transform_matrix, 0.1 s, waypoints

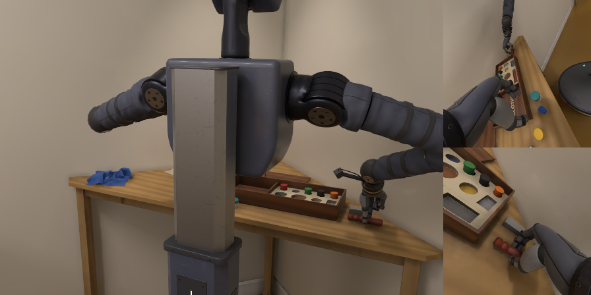R 444 -312 21, 0 0 -100, 100 -1 0, 16, tips 16 31 124, 24 62 125, 6 62 126, -10 41 58, -22 41 52. L 367 215 193, 0 0 -100, -18 98 0, 46, tips 15 -16 124, 23 -77 126, 6 -77 125, -10 -40 66, -21 -39 60. Base. Camera -849 -402 550, 87 42 -24, 44 -90 1
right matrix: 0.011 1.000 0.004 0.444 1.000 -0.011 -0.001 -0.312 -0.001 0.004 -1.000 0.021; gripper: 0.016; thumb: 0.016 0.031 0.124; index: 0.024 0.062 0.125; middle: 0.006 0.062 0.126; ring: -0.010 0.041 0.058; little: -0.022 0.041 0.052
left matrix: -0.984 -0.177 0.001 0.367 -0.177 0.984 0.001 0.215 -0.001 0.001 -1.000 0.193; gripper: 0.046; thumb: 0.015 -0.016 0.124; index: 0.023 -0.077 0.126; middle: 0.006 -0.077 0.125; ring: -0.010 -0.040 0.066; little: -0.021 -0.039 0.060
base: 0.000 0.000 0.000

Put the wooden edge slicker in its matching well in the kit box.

right matrix: 0.001 1.000 -0.003 0.444 1.000 -0.001 0.003 -0.312 0.003 -0.003 -1.000 0.039; gripper: 0.002; thumb: 0.017 0.050 0.117; index: 0.022 0.052 0.122; middle: 0.006 0.050 0.121; ring: -0.010 0.041 0.057; little: -0.021 0.041 0.052
left matrix: -0.984 -0.177 0.001 0.367 -0.177 0.984 0.001 0.215 -0.001 0.001 -1.000 0.194; index: 0.023 -0.077 0.125
